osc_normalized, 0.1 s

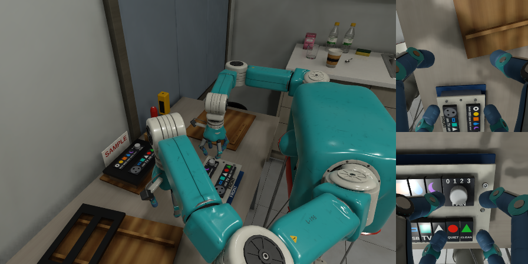R 394 -45 129, 1 -1 -100, -83 -55 0, 50, tips 0 -32 123, 32 0 123, 0 32 123, -32 0 123. L 441 301 246, 0 0 -100, 86 51 0, 76, tips 0 45 123, 44 0 123, 0 -45 123, -44 0 123. Base. Camera 281 687 757, 19 -79 -59, -97 -23 0

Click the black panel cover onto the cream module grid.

[0.000, 0.000, 0.000, 0.000, 0.000, 0.000, 0.21, 0.000, 0.000, 0.000, 0.000, 0.000, 0.000, 0.000, 0.000, 0.000, 0.000, 0.000, 0.000, 0.009, -0.007, -0.002, 0.000, 0.000, 0.000, -0.21, 0.000, 0.000, 0.000, 0.000, 0.000, 0.000, 0.000, 0.000, 0.000, 0.000, 0.000, 0.000, 0.013, 0.010, -0.059]
